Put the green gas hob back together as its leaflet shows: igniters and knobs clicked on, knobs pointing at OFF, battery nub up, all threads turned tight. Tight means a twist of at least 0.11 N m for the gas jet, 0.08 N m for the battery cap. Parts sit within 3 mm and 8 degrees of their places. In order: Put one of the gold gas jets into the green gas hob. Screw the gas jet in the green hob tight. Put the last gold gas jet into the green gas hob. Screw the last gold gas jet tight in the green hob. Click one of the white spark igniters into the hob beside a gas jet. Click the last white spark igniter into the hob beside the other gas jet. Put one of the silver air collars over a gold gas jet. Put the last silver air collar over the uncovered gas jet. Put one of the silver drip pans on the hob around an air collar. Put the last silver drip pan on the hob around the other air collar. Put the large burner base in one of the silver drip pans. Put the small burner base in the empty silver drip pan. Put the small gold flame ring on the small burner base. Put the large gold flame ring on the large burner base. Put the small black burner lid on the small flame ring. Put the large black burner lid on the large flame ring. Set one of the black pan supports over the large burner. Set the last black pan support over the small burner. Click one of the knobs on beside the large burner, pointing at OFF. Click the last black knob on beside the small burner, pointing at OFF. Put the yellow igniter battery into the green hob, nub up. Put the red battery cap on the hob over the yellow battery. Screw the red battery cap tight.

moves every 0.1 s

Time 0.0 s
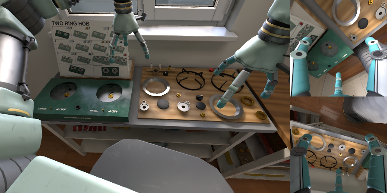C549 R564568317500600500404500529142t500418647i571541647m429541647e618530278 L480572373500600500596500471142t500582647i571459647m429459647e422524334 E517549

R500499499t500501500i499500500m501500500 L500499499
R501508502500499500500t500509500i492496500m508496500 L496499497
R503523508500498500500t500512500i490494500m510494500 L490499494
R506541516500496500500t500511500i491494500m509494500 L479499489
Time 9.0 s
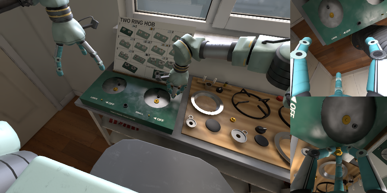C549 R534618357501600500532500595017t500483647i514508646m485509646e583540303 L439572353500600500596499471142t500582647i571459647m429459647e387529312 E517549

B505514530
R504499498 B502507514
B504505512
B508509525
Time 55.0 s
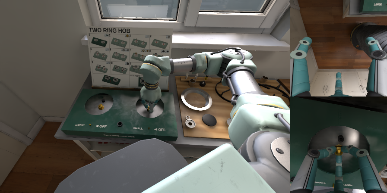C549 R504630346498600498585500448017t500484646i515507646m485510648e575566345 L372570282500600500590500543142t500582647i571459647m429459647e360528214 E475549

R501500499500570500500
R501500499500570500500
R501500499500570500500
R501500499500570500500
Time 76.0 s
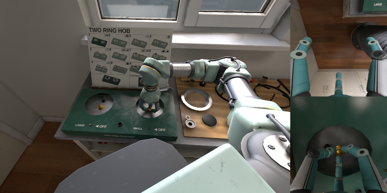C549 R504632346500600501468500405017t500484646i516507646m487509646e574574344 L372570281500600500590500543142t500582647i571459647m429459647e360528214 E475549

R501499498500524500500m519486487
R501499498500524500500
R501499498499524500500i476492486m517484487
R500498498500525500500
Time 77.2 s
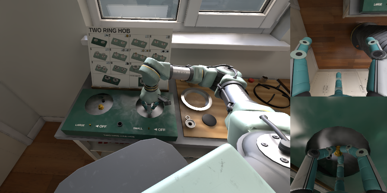C549 R504632346500600500405500468016t500484646i513504644m488514646e573582342 L372570282500600500590500543142t500582647i571459647m429459647e360528214 E475549

R500499501
Rt501518491i479500490m512471485
R501499502500501500500t501519491i486494492
hold
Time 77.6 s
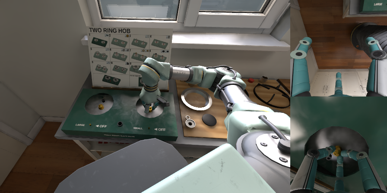C549 R504632346500600500403500474016t500482647i502513642m488511646e573582342 L372570282500600500590500543142t500582647i571459647m429459647e360528215 E475549

R502499502501502500500i496489496
R502500501501509500500t500520489i498488497m516479486
R502500501500516500500e500501500
R502500501500522500500t500521489i498486496m518482486
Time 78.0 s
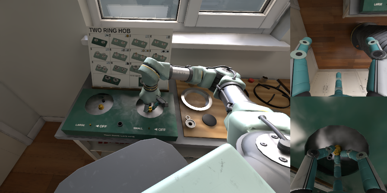C549 R503631346500600500401500483016t500481647i504512642m483503645e573583342 L372570282500600500590500543142t500582647i571459647m429459647e360528215 E475549

R503500500500524500500e500500500
R502500499500524500500t500521488i494482493m517500493
R501500499500522500500i492478492m507511502
R500501499500516500500i492476490m507512502
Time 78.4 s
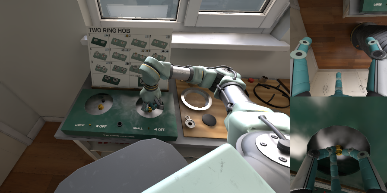C549 R504631346500600500401500513015t500484646i509513644m490489639e573583342 L372570282500600500590500543142t500582647i571459647m429459647e360528214 E475549

Rt500519490i492475490m509513501
Rt500518490i493477490m510514500
Rt500513493i496482494m506518502
Rt500507497i499489498m504519503
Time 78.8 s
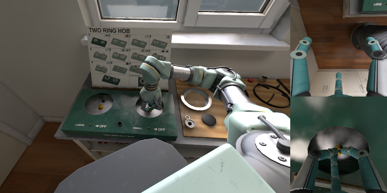C549 R504630346500600500402500520010t500490643i511509644m487491641e573583342 L372570282500600500590500543142t500582647i571459647m429459647e359528215 E475549

Rt500501500i496495498m506510500
R499504500500497500500t500497501i499497499m503511501
R499503500500492500500t500491503i505500502m498514504
R499500500500474500500t500487504i509503503m493517506
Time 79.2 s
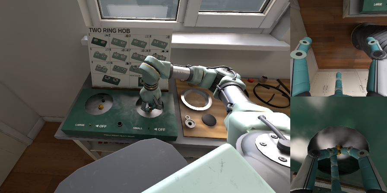C549 R504630346500600499401500516012t500488643i512509644m484494642e573583342 L372570282500600500590500543142t500582647i571459647m429459647e360528215 E475549

R500498500501453500500t500486504i510503503m492518506
R501498500500437500500t500487504i508503502m493514504
R502497499500431500500i503501501m498507501
R502497499500431500500t500499500m501503500
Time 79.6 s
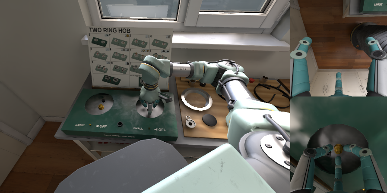C549 R504630346501600500417500444034t500474647i521512647m478512647e574577343 L372570281500600500590500543142t500582647i571459647m429459647e360528214 E475549

R501499499500431501500t500502500m502500500
R501500499500431501500
R501501499500430500500
R501503499500430500500
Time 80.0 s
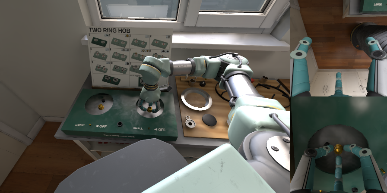C549 R504630346500600500488500401031t500476647i521512647m480512647e574570345 L372570281500600500590500543142t500582647i571459647m429459647e360528214 E475549

R501504500500434500500
R501503500500455500500
R501501500500478500500
hold
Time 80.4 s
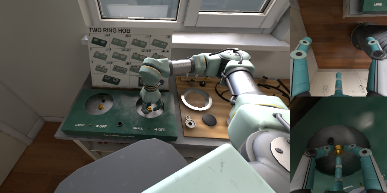C549 R504632346500600500538500408031t500477647i521512647m480512647e574566346 L372570281500600500590500543142t500582647i571459647m429459647e360528214 E475549

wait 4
R500499499
hold
hold
R501499499500501500500t500506500i495497500m505497500
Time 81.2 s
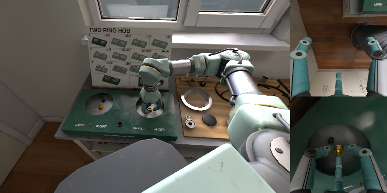C549 R504632346500600500538500408030t500477647i520512647m480512647e574566346 L372570281500600500590500543142t500582647i571459647m429459647e360528214 E475549

R501499499500502500500
R501499499500503500500t500506499i495497499m506496499
R501499499500503501500t500501499i495497499m506496499
R500499499500500501500i499500499m505497499
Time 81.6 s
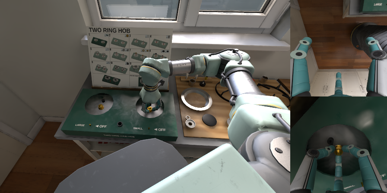C549 R504632346500600500535500406020t500481647i516509647m486508647e574567346 L372570281500600500590500543142t500582647i571459647m429459647e360528214 E475549

Rt500508497i491495496m508495496
R500499500500505500500t500516493i483491490m516491490
R501499500500515500500i482490490m516491490
R501498499500522500500
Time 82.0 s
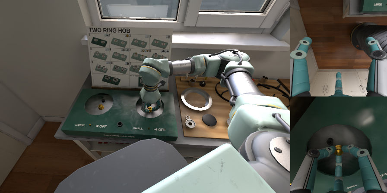C549 R503632346500600500526500403017t500483646i516508646m487508646e574567345 L372570281500600500590500543142t500582647i571459647m429459647e360528214 E475549

R501498499501525500500t500513494
R501498499501526500500i481492490m514489491
R501498499500526500500t500515493i479492489m515487489
R501498499500526500500t500517492i476491487m516485488
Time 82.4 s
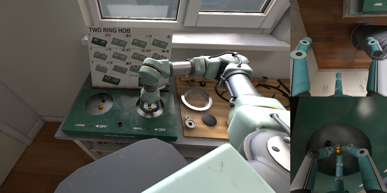C549 R503632346500600500495500400017t500483646i517507646m490510646e574570345 L372570281500600500590500543142t500582647i571459647m429459647e360528214 E475549

R502499499500526500500t500518490i474490485m517483486
R502499499500526500500i474491485m516483487
R502498499500526500500m515482487
R501499499500526500500i475494486m516480486
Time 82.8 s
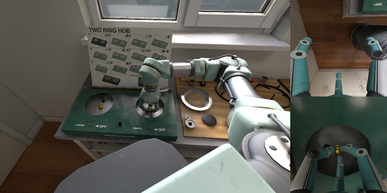C549 R504632346500600500463500407016t500483646i516504646m490512646e574572344 L372570281500600500590500543142t500582647i571459647m429459647e360528214 E475549

R500499499500526500500i475496487m515478486
R500499499500526500500
R500499499500526500500t501518491i474499487m513474486
R500499499500526500500t501518491i473501487m511473486
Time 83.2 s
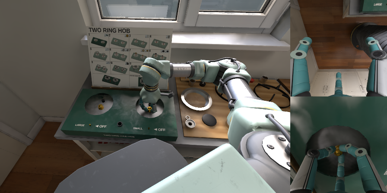C549 R504632346500600500436500423016t500483646i515501645m491514646e574575344 L372570281500600500590500543142t500582647i571459647m429459647e360528214 E475549

R499499499500526500500t501519490i474503487m511471485
R499499501500526499500t501519490i476504488m511470485
R499499502500526499500t501519490i477505489
R499500503501526499500t501520490i482498490
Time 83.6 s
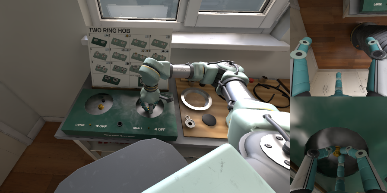C549 R504632345501600499415500447014t500482647i508509644m493514645e574577344 L372570282500600500590500543142t500582647i571459647m429459647e360528215 E475549

R499499503501525500500
R500499503501517500500t501521489i489492493m508471486
R501499503501509501500
R501499504t501521489i490493494m508471487
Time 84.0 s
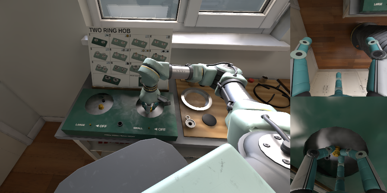C549 R504632345501600499407500464013t500481647i506509643m493513644e573579343 L372570282500600500590500543142t500582647i571459647m429459647e360528215 E475549

hold
Rt501521489i491493495
R501499504501501500500
R501499504501508500500
R501499504501516500500t501522488i491492494
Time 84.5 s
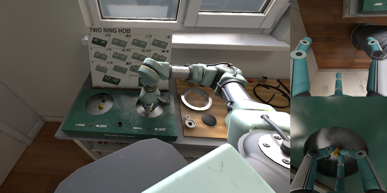C549 R503632345501600500405501470013t500481647i507508644m494513644e573580343 L372570282500600500590500543142t500582647i571459647m429459647e360528215 E475549

R501499504501522501500
R502499504501524501500t501522488i491492494m507472488
R502499503501524501500
R503499503501523500500
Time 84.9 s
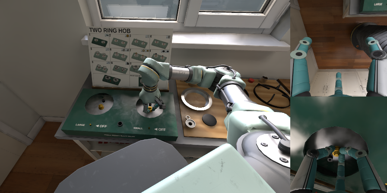C549 R503632345500600500400500497013t500481647i510506644m496513644e573582343 L372570282500600500590500543142t500582647i571459647m429459647e360528215 E475549

R503499503501516500500t501522488m504473489
hold
hold
hold
Rt501521488i491496495
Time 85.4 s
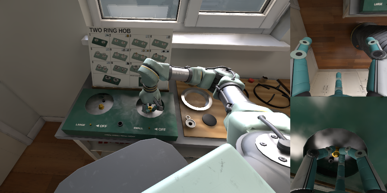C549 R503632345501600499400501508011t500482646i508505643m496513644e573583342 L372570282500600500590500543142t500582647i571459647m429459647e360528215 E475549

Rt501516492i493497497m504480493
R503498505501499500500t500506498i498499499m502495498
R503497505501495500500t500499500i501500500m499500500
R503494504501477501500t500498500i501501500m497500500
R502492504501457501500t500497499i502501499m496500500
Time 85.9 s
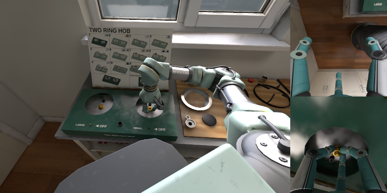C549 R503631346500600500400500500017t500480647i512507645m496516644e573582342 L372570282500600500590500543142t500582647i571459647m429459647e360528215 E475549

R502493502500442500500t500496500i501501499m495500500
R501496500500436500500t500496500i505502500m490501501
R501498499500435500500t500499500i507504501m489498502
R501499499500435500500i508504502m490497502
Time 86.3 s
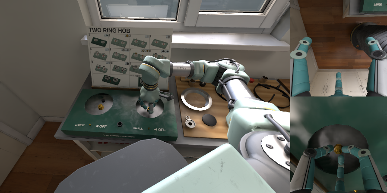C549 R504630346500600500427500432026t500476646i517510645m486515645e574575344 L372570281500600500590500543142t500582647i571459647m429459647e360528214 E475549

R501499499500435500500i504502501
R501501499500435500500i501501501
R501503499500435500500m498499501
R501504500500439500500
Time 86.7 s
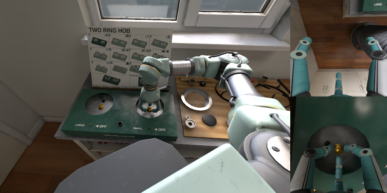C549 R504631346500600500498500400030t500477646i521512646m481512646e574569345 L372570281500600500590500543142t500582647i571459647m429459647e360528214 E475549

R501503500500458500500
R501501500500479501500t500499501
hold
hold
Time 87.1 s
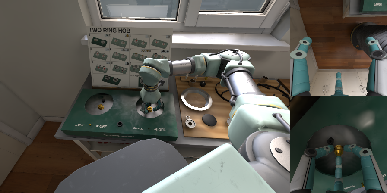C549 R504632346500600500535500407031t500477647i520512646m480512647e574567345 L372570281500600500590500543142t500582647i571459647m429459647e360528214 E475549

hold
R500499499500502500500t500506500i496498500m505497500
R500499499500503500500
R500499499500503500500t500506500i496497500m505497500
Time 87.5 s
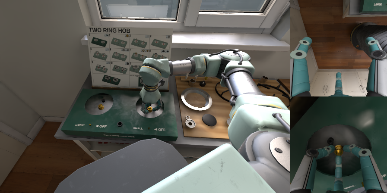C549 R503632346500600500534500406024t500481647i518511646m483510647e574567345 L372570281500600500590500543142t500582647i571459647m429459647e360528214 E475549

R501498499500503500500i496497500m505497500
R501498499500500500500t500500499i500499500m505497500
Rt500502499i499499499m501499499
R501499499500505500500t500510496i490495495m509495495
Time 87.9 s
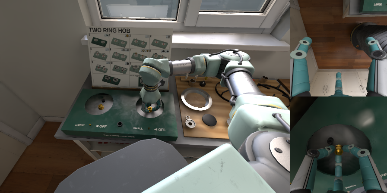C549 R504631346500600500533500406021t500481647i517510647m486508648e574567345 L372570281500600500590500543142t500582647i571459647m429459647e360528214 E475549

R501499500500515500500t500515493i483491491m516492490
R501499499500523500500t500515493i483490491m517491490
R501499499500525500500
R502498499500526500500i483491491m514490491
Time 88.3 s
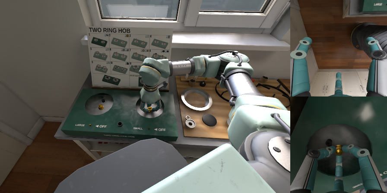C549 R503632346500600500511500401017t500484646i517508646m488509646e574569345 L372570281500600500590500543142t500582647i571459647m429459647e360528214 E475549

R502498499500526500500t500515493i480491489m515488490
R502498499500526500500t500517491i477491487m516485488
R502499498500526500500t500519490i474491485m517483486
R502498498500526500500
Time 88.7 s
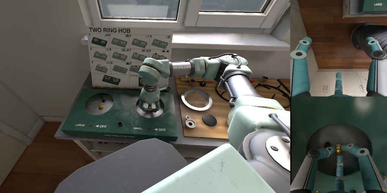C549 R503632346500600500480500402017t500484646i518506646m491511646e574571344 L372570281500600500590500543142t500582647i571459647m429459647e360528214 E475549

R502498498500526500500i474493486m515480487
R501498499500526500500i475495487m516479486
R501499499499526500500i476497487m515477485
R500499499500526500500i476498488m514475485
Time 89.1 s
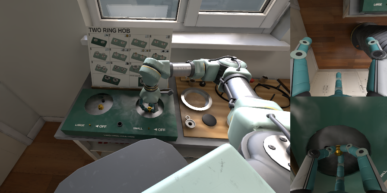C549 R504632346500600500450500413017t500484646i516503645m491514646e574574344 L372570281500600500590500543142t500582647i571459647m429459647e360528214 E475549

R500499498500526499500t501519490i475500488m513473485
R500499498500527499500t501519490i474502488m512471485
R500499499500527500500t501520490i475504489m511470485
R499499500500526500500
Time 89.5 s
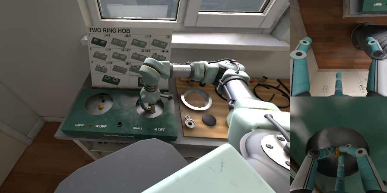C549 R504632346500600500425500434015t500483647i512505645m491514646e574576344 L372570282500600500590500543142t500582647i571459647m429459647e359528214 E475549

R499499501500526500500t501520489i480501490m512469484
R499499502500526500500
R501500501500525500500i488491492m511472485
R502500499500517500500t501522488i499488497
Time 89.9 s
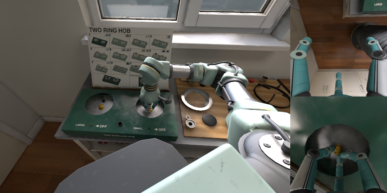C549 R503631346500600500408500461014t500481647i500513640m488506645e574579343 L372570282500600500590500543142t500582647i571459647m429459647e360528214 E475549

Ri502488500
Rt500523487i506486501m512500495
Rt500520490i507483501m515507496
R501500496499500499500t500520489i508481500
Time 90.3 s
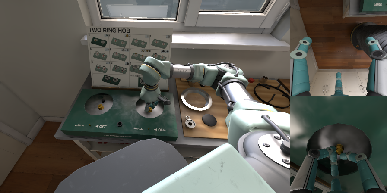C549 R504631347499600501405499468013t500484646i498514639m492489638e574579342 L372570281500600500590500543142t500582647i571459647m429459647e360528214 E475549

Ri509479500
Rt500520490i496482494m516506495
Rt500519490i495484494m514504495
R501501495500498499500t500513493i500487497m509507498
R500500495500493499500t500501498i511493503m497514504
